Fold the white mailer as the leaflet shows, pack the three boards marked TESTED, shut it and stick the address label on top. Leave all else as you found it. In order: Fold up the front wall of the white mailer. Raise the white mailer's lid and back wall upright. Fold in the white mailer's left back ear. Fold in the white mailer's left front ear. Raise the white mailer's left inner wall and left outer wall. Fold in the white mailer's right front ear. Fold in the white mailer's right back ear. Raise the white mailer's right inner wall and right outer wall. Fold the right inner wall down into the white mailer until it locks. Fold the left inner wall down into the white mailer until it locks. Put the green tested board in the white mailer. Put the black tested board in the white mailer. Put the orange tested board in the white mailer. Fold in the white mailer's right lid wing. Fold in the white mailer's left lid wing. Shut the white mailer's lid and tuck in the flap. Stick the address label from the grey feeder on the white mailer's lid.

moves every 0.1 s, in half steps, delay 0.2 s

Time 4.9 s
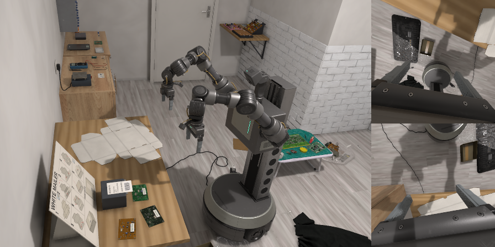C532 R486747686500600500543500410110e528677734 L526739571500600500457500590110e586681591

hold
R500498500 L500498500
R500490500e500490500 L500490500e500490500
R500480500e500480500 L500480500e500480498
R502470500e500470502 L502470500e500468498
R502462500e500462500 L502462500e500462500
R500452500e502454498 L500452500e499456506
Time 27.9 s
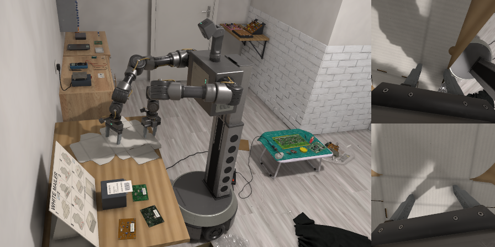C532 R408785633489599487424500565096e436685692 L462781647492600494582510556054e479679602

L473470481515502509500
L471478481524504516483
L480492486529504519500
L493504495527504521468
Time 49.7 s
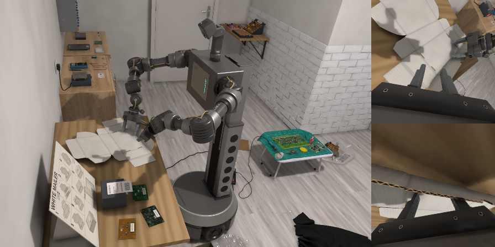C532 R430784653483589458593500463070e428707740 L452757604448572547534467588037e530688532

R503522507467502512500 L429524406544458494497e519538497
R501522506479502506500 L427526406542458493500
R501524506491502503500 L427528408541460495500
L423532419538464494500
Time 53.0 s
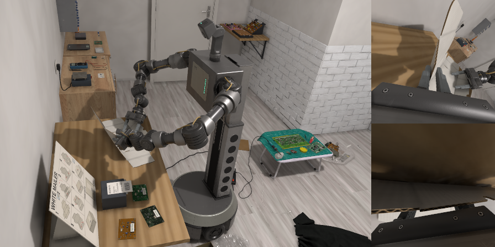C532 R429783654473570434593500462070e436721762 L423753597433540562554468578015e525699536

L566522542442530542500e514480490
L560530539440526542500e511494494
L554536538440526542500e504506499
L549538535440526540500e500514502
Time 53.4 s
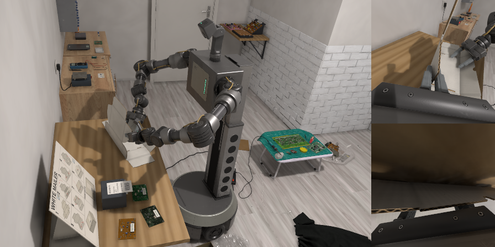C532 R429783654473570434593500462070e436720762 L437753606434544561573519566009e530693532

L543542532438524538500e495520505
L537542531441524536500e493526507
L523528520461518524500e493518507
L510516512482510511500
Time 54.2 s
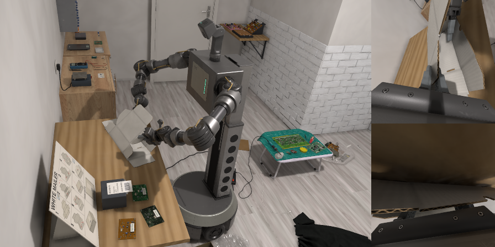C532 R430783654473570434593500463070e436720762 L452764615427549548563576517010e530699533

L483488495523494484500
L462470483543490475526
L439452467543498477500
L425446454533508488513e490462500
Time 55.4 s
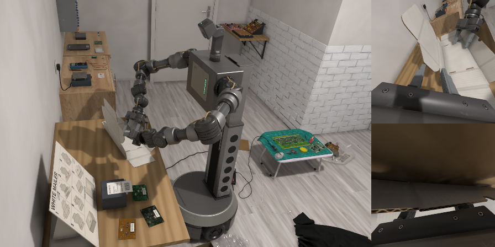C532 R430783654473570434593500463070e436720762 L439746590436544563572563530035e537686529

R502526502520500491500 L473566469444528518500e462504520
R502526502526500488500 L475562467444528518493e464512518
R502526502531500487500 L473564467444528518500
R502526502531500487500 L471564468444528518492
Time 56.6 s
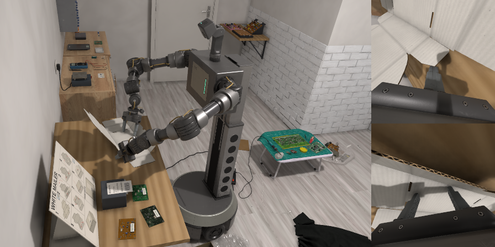C532 R430784653486593467592500462070e428706735 L424779586441572536541565437000e514693543

hold
R501522504498500500500 L503488470505494493500
R501522504496500501500 L510474445513486482510
R501522504493500503500e503512519 L505466450524476470508
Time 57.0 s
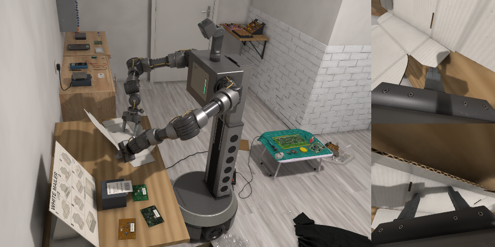C532 R430784653487594467592500462070e428706734 L424779586441572535542565437000e513693543

R501522504493500503500e505516519 L498470477533468461511
R501522504493500503500e505516519 L492474497536464458500
R501522504493500503500e507520519 L492472499536464456504
R501522504493500503500 L492470501536464456500
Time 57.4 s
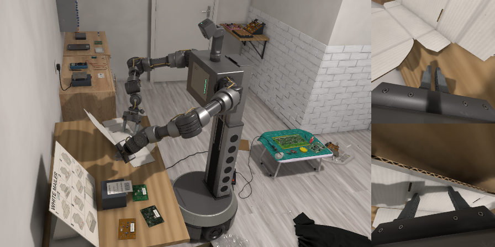C532 R430784653484591462592500462070e428707738 L425773578448577538562564455011e515689541

R501522504494500501500 L492470499534464455505
R501522504496500501500 L492472499534466455500
R501522504496500501500 L490470500536466456504
R501522504493500503500 L490470500536464456500
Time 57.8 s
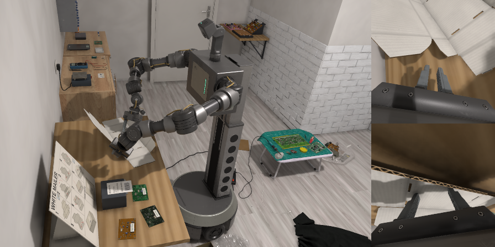C532 R430784653482588456592500462070e429709743 L424767577462580547587548489020e510686545

R501522504493500503500 L490470500536464458505
R501522504496500501500 L490470500536464458500
R501522504496500501500 L490470500536464456504
R502522502496500501500 L488468500534464455500e459502546
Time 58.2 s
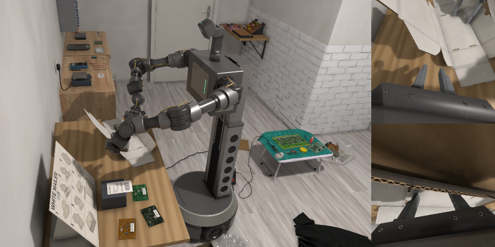C532 R430784653479584450592500462070e430712748 L423760577473576559596518521029e504687551

R502522502494498501500 L487466502536464456504
R502524502494498501500 L487468502536466458500
R502524502496500501500 L487474506536466458503
R502524502496500501500 L483486517531470463500
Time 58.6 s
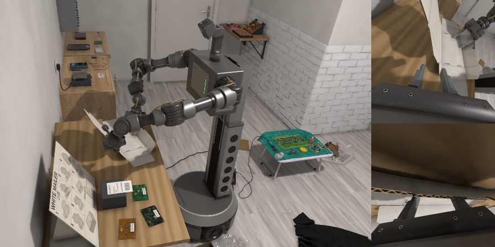C532 R430784654477580445593500462070e432714752 L421752578478567571587481545037e496688560

R502524502496500501500 L481502529523478472500
R502524502496500501500 L482516535513488484500
R502524502496500501500 L485524536
R502524502494500501500 L485530536
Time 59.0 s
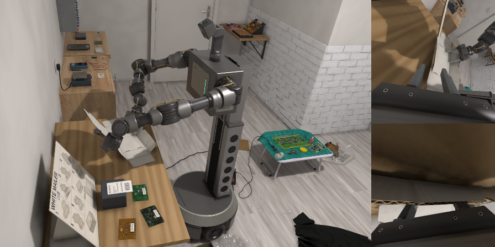C532 R430784654475575439593500462070e434718758 L418749582478556580566448554040e490694569

R502524502496500501500 L488528532500500500460
R502524502 L490520521
R502524502502500498500
hold
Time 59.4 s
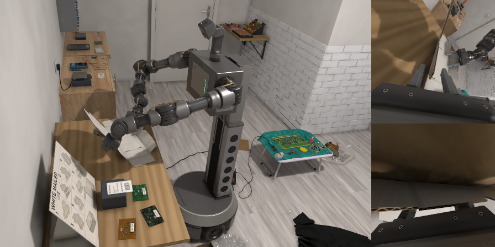C532 R430783654473571435593500462070e436720761 L416753589478555580565447554040e489696572

L498502498
hold
L498502500500500502500
L507498505496504513500e504490487
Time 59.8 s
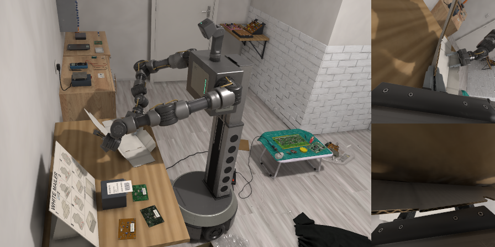C532 R430783654473570434593500462070e436720762 L416754590478555580565447555002e489697573

L516492513490508525500e509488481
L525492521489512528500
L526498523492512521500e522522469
L521498518495512515500e537534450
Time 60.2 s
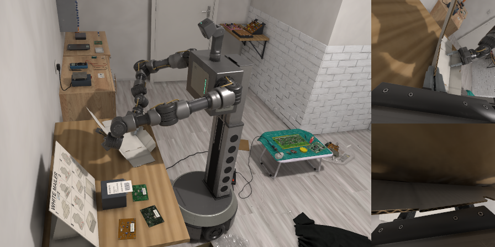C532 R430783654473570434593500462070e436720762 L418753591475557578570455555002e490695571

L516502513496510513500
L512500510496506513500
L510500510498506514500
L512500510497506518500
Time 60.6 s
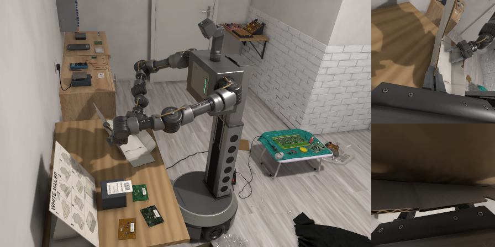C532 R430783654473570434593500462070e436720762 L422751593473559576580469552002e496699562

L522500516492510525500
L533498522484514534500e575554444
L542500528481518539500e578536441
L547502533479522541500e574526448
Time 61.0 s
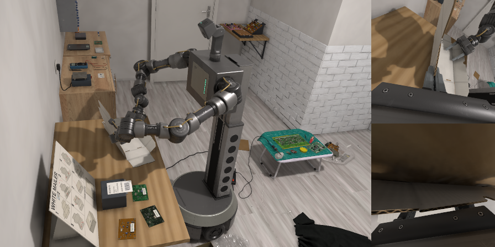C532 R430783654473570434592500462070e436720762 L426750596470560574586483549002e506709554

L545508532477522539500
L543512532475522536500
L543516532473522536500
L541520530474522534500
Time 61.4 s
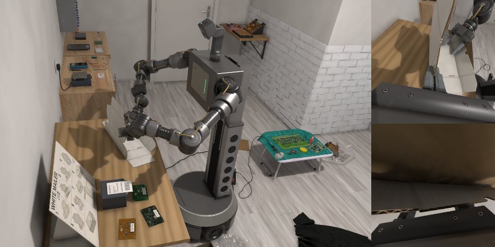C532 R430783654473570434592500462070e436720762 L436750602461563567591519536002e522717543

L534520526475524528500
L526516523474528520500
L510510514477536506500
L495502507481540493500e438442515
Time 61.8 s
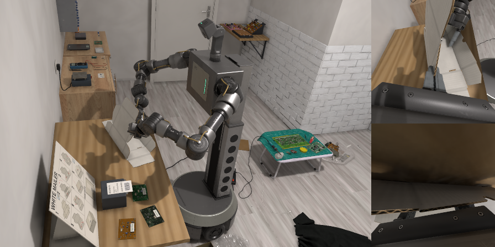C532 R430783654473570434592500462070e436721762 L443752607455566560588543519002e528720541

L487498504482542487500e423416521
L487498504482542487500e424406525
L489498504486534489500e436422527
L489498502490524490500e455442526
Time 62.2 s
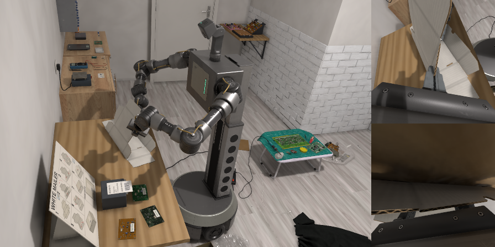C532 R430783654473570434592500462070e436720762 L444752609471576558589544489002e518709543

Le477468514
L496502499502500498500
L498502498513484498500
L497502493523468498500
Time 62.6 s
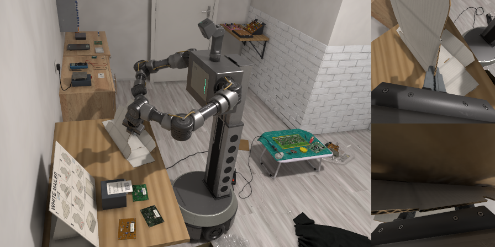C532 R430783654473570434592500462070e436720762 L442752609485582555588536470002e508697548

L495500491529458499500
L494500489531456499500e565548465
L488498488532452493500
L482498487533450488500
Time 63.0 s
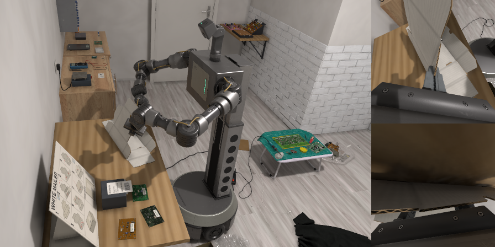C532 R430783654473570434593500462070e436720762 L442751608473575561592539492002e517704542

L476496486534448482500
L473496483534446478500
L463498479532448469500
L456498476531452463500
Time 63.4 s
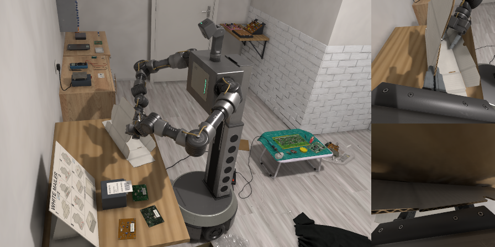C532 R430783654473570434593500462070e436720762 L440750605456563564590530532002e527712538

L448500473530454457500
L448502473528458456538
L463504481520472469500
hold
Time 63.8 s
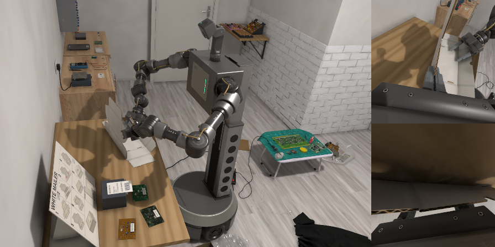C532 R430783654473570434593500462070e436720762 L432749600449561561576499565002e526714540

hold
hold
hold
R502524502507500497500 L496502497
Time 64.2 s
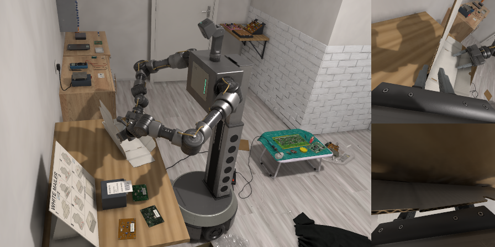C532 R430783654473570434593500462070e436720762 L428749598450563560566483573033e522713542

R502526500517498493500 L502492486500500498500
R502528500531498487500 L509480473503500494500
R502528500540498483500 L513472464503500494500
R500528500542500483500 L513474462503500494500
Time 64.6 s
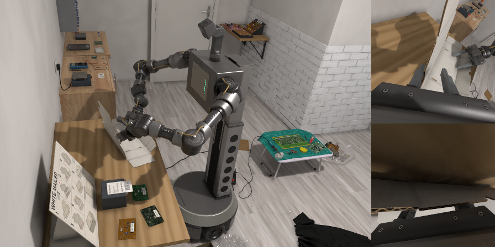C532 R430784654474572436593500462070e435719760 L428749597450563560566483573040e522713542

R500528500542498483500 L513474464503500494500
R500526500539498485500 L510472467505500493500
R500524502528498489500 L506482477
hold
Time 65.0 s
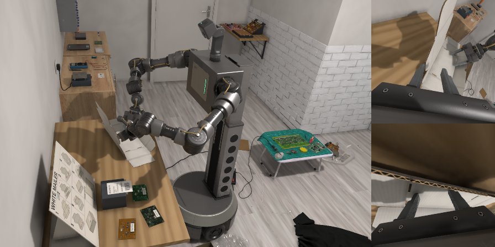C532 R430784653482589457592500462070e429710743 L432743590452563561566479572040e524708539

hold
hold
hold
hold
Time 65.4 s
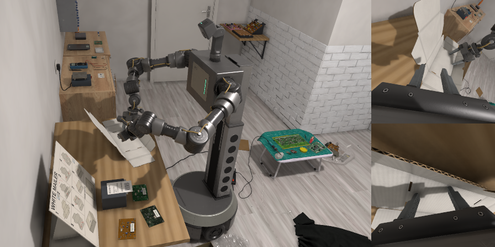C532 R430784653487594468593500462070e428706734 L433740587454563562565476572040e525706538

L494504499
hold
L496504499
hold
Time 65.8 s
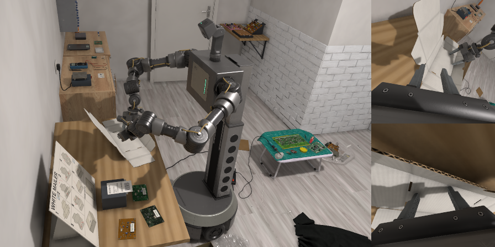C532 R430784653487594467593500462070e428706735 L433740587454563562565477572040e525706538

hold
L496502499
L494510497491508506495
L493526493476524520500
L492542488462538530490
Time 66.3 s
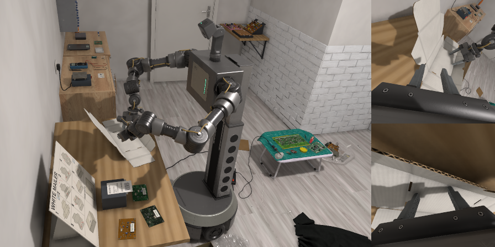C532 R430784653487594467593500462070e428706735 L433740587454563562565477572040e525706538

L491548484457542535500
L489546484457542535495
L489546484457542535500
L491548484455544535494
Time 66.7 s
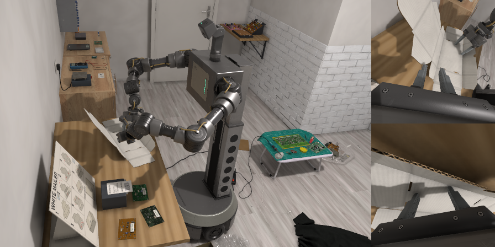C532 R430784653487594467593500462070e428706735 L432747585455568558582505558030e523705538

L491548484455544537500
L489544484457542535495
L489546484457542535500e505498497
L489544484457544535496
